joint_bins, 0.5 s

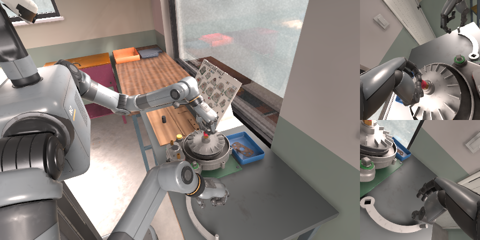R joints -10 55 -24 136 14 -71 52, 441 -249 107, -1 -2 -100, 100 -4 -1, 38, tips 16 19 124, 26 74 125, 6 74 125, -13 41 66. L joints 31 25 -32 105 47 -77 -10, 566 24 150, 1 -1 -100, -52 86 -1, 0, tips 17 -40 103, 24 -51 104, 6 -45 63, -13 -42 57. Torso joints 761. Base. Camera 261 -575 702, 24 78 -58, 93 -35 -8

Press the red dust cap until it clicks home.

126 128 129 130 127 128 129 103 128 128 128 128 128 128 128 128 128 128 128 128 131 130 131 136 130 120 133 1 126 140 133 129 117 133 128 131 134 128 130 135 128 128 128 128
